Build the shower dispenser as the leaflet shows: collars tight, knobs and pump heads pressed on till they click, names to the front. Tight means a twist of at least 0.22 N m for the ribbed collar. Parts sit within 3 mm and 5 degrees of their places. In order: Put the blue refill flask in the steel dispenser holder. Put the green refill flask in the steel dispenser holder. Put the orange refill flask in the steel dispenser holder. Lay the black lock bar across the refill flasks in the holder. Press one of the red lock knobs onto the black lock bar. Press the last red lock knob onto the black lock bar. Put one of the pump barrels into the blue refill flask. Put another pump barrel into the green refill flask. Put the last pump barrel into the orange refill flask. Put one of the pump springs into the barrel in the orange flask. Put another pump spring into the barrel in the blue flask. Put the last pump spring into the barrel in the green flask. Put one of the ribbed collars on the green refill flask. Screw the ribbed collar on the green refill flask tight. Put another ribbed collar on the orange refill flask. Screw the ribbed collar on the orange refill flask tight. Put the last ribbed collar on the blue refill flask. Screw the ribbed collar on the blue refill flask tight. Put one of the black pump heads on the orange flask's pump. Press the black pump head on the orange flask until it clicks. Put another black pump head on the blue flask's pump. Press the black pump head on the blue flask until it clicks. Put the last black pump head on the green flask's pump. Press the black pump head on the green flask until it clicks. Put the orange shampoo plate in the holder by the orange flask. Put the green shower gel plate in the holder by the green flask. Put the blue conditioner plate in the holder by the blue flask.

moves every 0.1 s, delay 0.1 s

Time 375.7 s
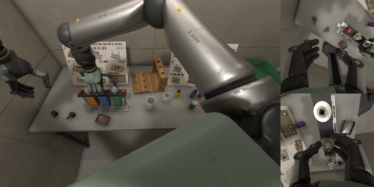C554 R446619345500600500476500403033t500476645i523519646m500526647r477520646e517524337 L397590321501600500587499550044t500532645i523470647m500470647r477470647e383503248 E474555

R502499499501554500500t500503499e498501500
R502500498500554500500e498500499
R502500499500554500500t500502499i500501500e498501499
R502500499500554500500t500503499m500492498e498503500
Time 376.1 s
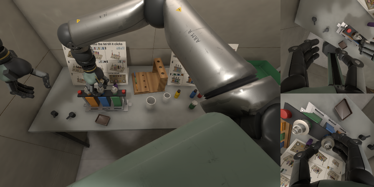C554 R446620344500600500413500451033t500476645i523520646m500526647r477521646e517524337 L397590321500600500587499550044t500532645i523470647m500470647r477470647e383503248 E474555

R502499499500555500500t500504499e499504501
R502499499501555500500t500506499i500499500r500499500e498502500
R501500499501554500500e499502500
R501499498500555500500m500492498e498500499
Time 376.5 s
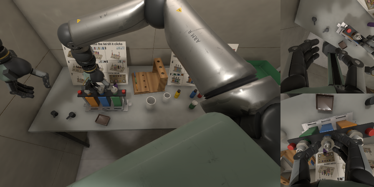C554 R446620344500600500405500531033t500476645i523520646m500526647r477521646e517524338 L397590321500600500587499550044t500532645i523470647m500470647r477470647e383503248 E474555

R501500498500554500500
R501500499501554500500t500505499m500493499e499511503
R501499500500542500500t500504499m500494499
R501500500500520500500i500501500r500501500
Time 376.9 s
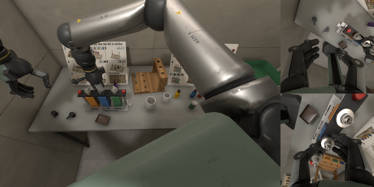C554 R446620344500600500452500588033t500476645i523520646m500526647r477520646e517527339 L397590321500600500587499549044t500532645i523470647m500470647r477470647e383503248 E474555

Rt500503499
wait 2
R502500499500500500500t500502499m500497499
Rt500501500m500501500
Rt500499500
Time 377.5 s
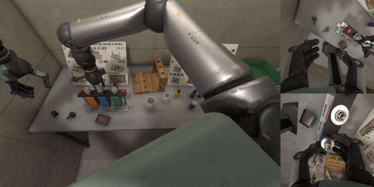C554 R446620344500600500456500590034t500475645i523521646m500527647r477521646e517528339 L397590321500600500587499550044t500532645i523470647m500470647r477470647e383503248 E474555

R501499499i500501500m500501500r500501500
Rt500499500i500502500m500501500r500502500
Rt500498500i500502500m500502500r500502500
Rt500494500i500506500m500505500r500506500
Ri500507501m500504500
Rt500496500m500501500r500505501
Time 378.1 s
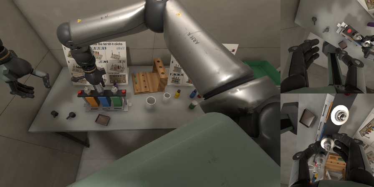C554 R446620344500600500456500590042t500471645i523525646m500530647r477525646e517528339 L397590321500600500587499549044t500532645i523470647m500470647r477470647e383503248 E474555

hold
Rr500502500
Ri500501500m500499500
R502498500500488500500
R502497500500466500500
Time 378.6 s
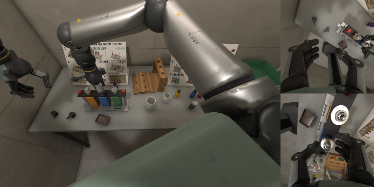C554 R446620344500600500454500589044t500468645i523529647m500530647r477529646e517527339 L397590321500600500587499549044t500532645i523470647m500470647r477470647e383503248 E474555

R502496500500451501500e497485494
R502497500499447501500
R502498500499446500500
R501500500500446500500
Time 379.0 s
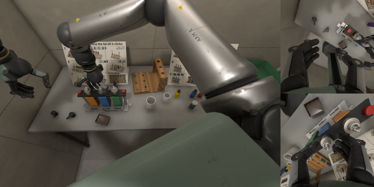C554 R446619344500600500407500536044t500468645i523529647m500530647r477529646e516521336 L397590321500600500587499550044t500532645i523470647m500470647r477470647e383503248 E474555

R501500500500446501500e494487492
R502499500500446501500
R502498500499446500500
R501499499499445500500e492488490
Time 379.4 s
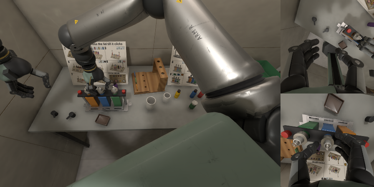C554 R446619344500600500410500456044t500468645i523529647m500530647r477529646e515515333 L397590321500600500587499550044t500532645i523470647m500470647r477470647e383503248 E474555

R501499500500445501500
R501499500500446501500e495494494
R501499499499446500500e497501498
R501499500500446500500e498503500
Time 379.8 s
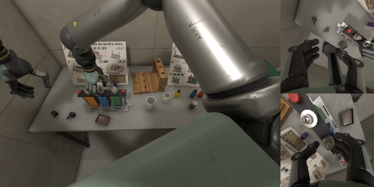C554 R446619345500600500471500404044t500468645i523529647m500530647r477529646e513511330 L397590321501600500587499550044t500532645i523470647m500470647r477470647e383503249 E474555

R501499500500446501500e498502500
R501499499499446501500e498502500
R501499499500446500500e497501499
R501499499500446500500e496500498
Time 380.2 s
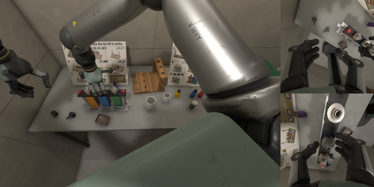C554 R446619344500600499550500414044t500468645i523529647m500530647r477529646e513511330 L397590321500600500587499549044t500532645i523470647m500470647r477470647e383503248 E474555

R501499499500446501500e498500499
R501500499499445501500e499503501
R502500499499445500500e498504501
R502499499500445500500e498502500
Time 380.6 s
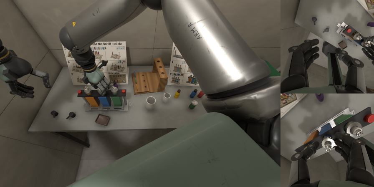C554 R446619344500600500598500478044t500468645i523529647m500530647r477529646e513511330 L397590321500600500587499549044t500532645i523470647m500470647r477470647e383503249 E474555

R501499499500445501500e499501500
R501499498500446501500e498501499
R502499499499446500500e498500499
R502499499499446500500e498501500
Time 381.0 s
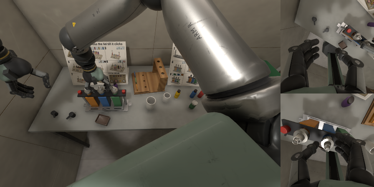C554 R446619344500600500582500557044t500468645i523529647m500530647r477529646e513510329 L397590321500600500587499549044t500532645i523470647m500470647r477470647e383503248 E474555

R502500499500446501500e499503501
R502500499500446501500
R502500500500446500500e495494493
R502501499500446500500
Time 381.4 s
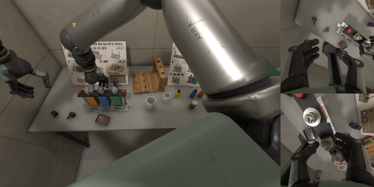C554 R446619344500600500515500599044t500468645i523529647m500530647r477529646e512508328 L397590321500600500587499550044t500532645i523470647m500470647r477470647e383503248 E474555

R502502499499458500500
R502500500499479500500
hold
hold
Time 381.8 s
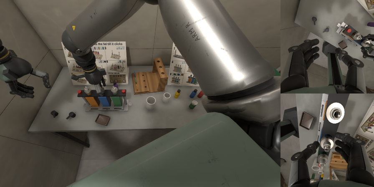C554 R446620344501600500466500594044t500468645i523529647m500530647r477529646e511507326 L397590321501600500587499550044t500532645i523470647m500470647r477470647e383503249 E474555

hold
Rt500504500i500496500m500496500r500497501
Rt500506500i500495500m500494500r500496501
Ri500495500m500494500r500495500
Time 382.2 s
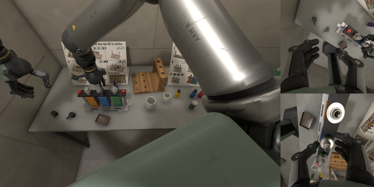C554 R446620344500600500467501594039t500471645i523527647m500527647r477528647e511507326 L397590321500600500587499549044t500532645i523470647m500470647r477470647e383503249 E474555

Rt500506500i500495500m500494500r500494500
Rt500501500i500495500m500497500r500494500
Ri500495500m500499500r500494500
Ri500495500m500499499r500494499
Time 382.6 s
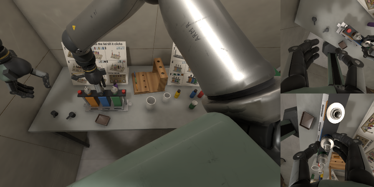C554 R446620344500600500467501594034t500473645i523521647m500525647r477521647e511507326 L397590321500600500587499550044t500532645i523470647m500470647r477470647e383503248 E474555

Ri500495500r500494499
Ri500495500r500494500
Ri500495500
Ri500495500r500496500
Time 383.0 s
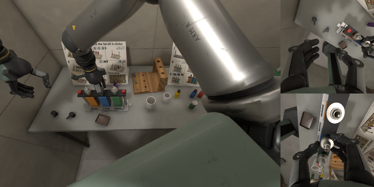C554 R446620344500600500467501594035t500473645i523515647m500525647r477514647e511507326 L397590321500600500587499550044t500532645i523470647m500470647r477470647e383503248 E474555

Ri500495500r500495500
Ri500495500r500495500
Ri500494500r500495500
Ri500499500r500495500
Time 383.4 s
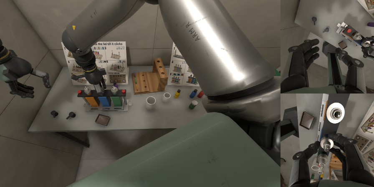C554 R446620344500600500467501594035t500472645i523511647m500525647r477509647e511507326 L397590321500600500587499549044t500532645i523470647m500470647r477470647e383503248 E474555

Rt500502499i500498499r500499500
Rt500511497i500494497m500495499r500496498
Rt500519494i500490496m500491498r500493496
hold
